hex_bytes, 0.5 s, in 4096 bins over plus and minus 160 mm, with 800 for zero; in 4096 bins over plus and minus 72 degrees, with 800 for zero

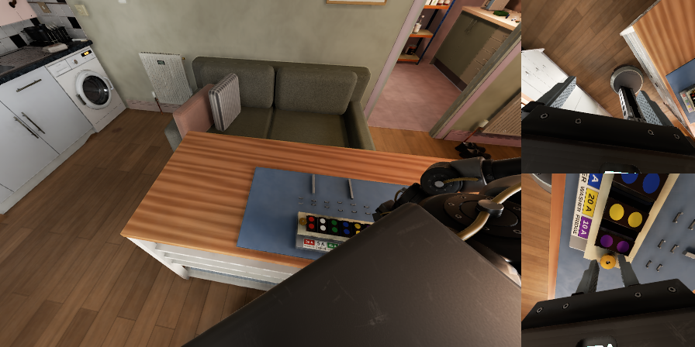R 433 655 282, 0 100 0, -39 0 92, 35. L -577 172 79, 0 100 0, 88 0 48, 110. Base. Head -29 50. Camera 740, 0 76 65, 100 0 0

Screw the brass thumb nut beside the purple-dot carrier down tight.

800800800800800800FF6800800800800800800000800800800800800
